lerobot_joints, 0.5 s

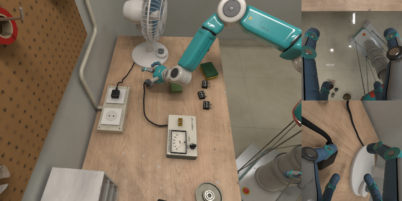R joints 80 97 -118 95 -139 66 5, 367 -760 72, 10 -82 -56, -81 -40 43, 69, tips 0 -41 123, 41 0 123, 0 41 123, -41 0 123. L joints 110 20 -72 74 -72 96 -11, 416 -49 258, 0 0 -100, 0 -100 0, 126, tips 0 73 123, 73 0 123, 0 -73 123, -73 0 123. Torso joints 466. Camera 753 -241 814, -32 -45 -83, -77 64 -4
{"right_j1.pos": 79.9, "right_j2.pos": 96.5, "right_j3.pos": -118.3, "right_j4.pos": 95.2, "right_j5.pos": -139.4, "right_j6.pos": 66.0, "right_j7.pos": 4.5, "right_grip.pos": 55, "right_thumb_x.pos": 0.0, "right_thumb_y.pos": -41.3, "right_thumb_z.pos": 123.1, "right_index_x.pos": 41.4, "right_index_y.pos": 0.0, "right_index_z.pos": 122.9, "right_middle_x.pos": 0.0, "right_middle_y.pos": 41.4, "right_middle_z.pos": 122.7, "right_ring_x.pos": -41.2, "right_ring_y.pos": 0.0, "right_ring_z.pos": 123.0, "left_j1.pos": 110.4, "left_j2.pos": 19.7, "left_j3.pos": -71.6, "left_j4.pos": 74.4, "left_j5.pos": -71.7, "left_j6.pos": 96.1, "left_j7.pos": -10.7, "left_grip.pos": 100, "left_thumb_x.pos": 0.0, "left_thumb_y.pos": 72.7, "left_thumb_z.pos": 123.1, "left_index_x.pos": 72.8, "left_index_y.pos": 0.0, "left_index_z.pos": 123.1, "left_middle_x.pos": 0.0, "left_middle_y.pos": -72.8, "left_middle_z.pos": 123.1, "left_ring_x.pos": -72.8, "left_ring_y.pos": 0.0, "left_ring_z.pos": 123.1, "t1.pos": 466.5}

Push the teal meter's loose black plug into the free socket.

{"right_j1.pos": 78.9, "right_j2.pos": 93.2, "right_j3.pos": -117.7, "right_j4.pos": 91.6, "right_j5.pos": -138.1, "right_j6.pos": 65.2, "right_j7.pos": 4.5, "right_grip.pos": 56, "right_thumb_x.pos": 0.0, "right_thumb_y.pos": -41.8, "right_thumb_z.pos": 123.2, "right_index_x.pos": 41.7, "right_index_y.pos": 0.0, "right_index_z.pos": 123.0, "right_middle_x.pos": 0.0, "right_middle_y.pos": 41.8, "right_middle_z.pos": 122.8, "right_ring_x.pos": -41.4, "right_ring_y.pos": 0.0, "right_ring_z.pos": 123.2, "left_j1.pos": 110.4, "left_j2.pos": 19.7, "left_j3.pos": -71.6, "left_j4.pos": 74.4, "left_j5.pos": -71.7, "left_j6.pos": 96.1, "left_j7.pos": -10.7, "left_grip.pos": 100, "left_thumb_x.pos": 0.0, "left_thumb_y.pos": 72.7, "left_thumb_z.pos": 123.1, "left_index_x.pos": 72.8, "left_index_y.pos": 0.0, "left_index_z.pos": 123.1, "left_middle_x.pos": 0.0, "left_middle_y.pos": -72.8, "left_middle_z.pos": 123.1, "left_ring_x.pos": -72.8, "left_ring_y.pos": 0.0, "left_ring_z.pos": 123.1, "t1.pos": 466.4}
